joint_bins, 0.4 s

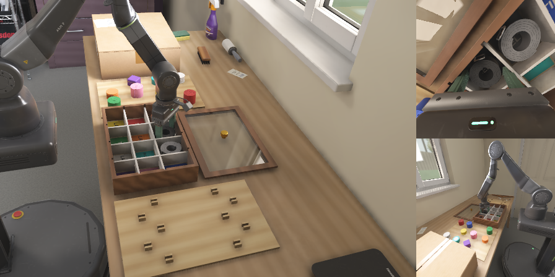R joints -4 55 94 0 32 46, 533 -36 45, 0 0 -100, -68 -73 0, 78. Torso joints 481. Base. Camera 290 -1059 853, 29 73 -62, 95 -31 8

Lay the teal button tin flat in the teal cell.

128 121 129 128 134 128 194 128 128 128 128
